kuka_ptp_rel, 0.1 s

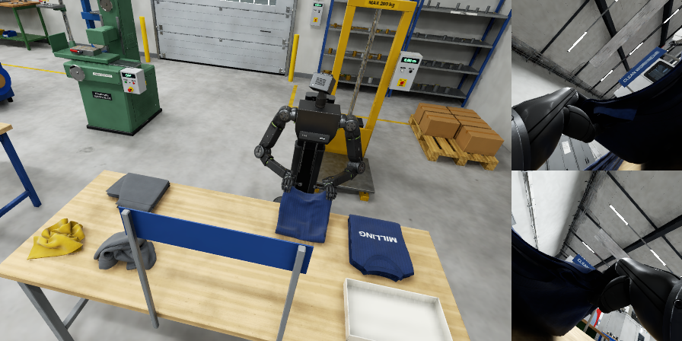R joints 9 26 -48 104 -91 -53 106, 533 -106 94, 95 -2 -30, 30 -1 95, 3, tips 14 34 103, 16 50 106, 4 49 105, -11 43 103, -23 45 92. L joints 5 24 -40 104 -96 -45 109, 537 117 95, 95 -1 -30, -30 -1 -95, 3, tips 14 -34 103, 17 -51 106, 3 -49 105, -11 -45 102, -24 -46 92. Torso joints 721. Base. Camera 1837 -120 1155, -80 -12 -58, -19 98 7

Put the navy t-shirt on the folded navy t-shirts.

R: PTP_REL {A1 -0.02, A2 -0.05, A3 0.08, A4 0.14, A5 0.28, A6 0.10, A7 -0.34}
R: GRIP(0.0)
L: PTP_REL {A1 -0.01, A2 -0.06, A3 -0.02, A4 -0.01, A5 -0.03, A6 -0.01, A7 -0.04}
L: GRIP(0.0)
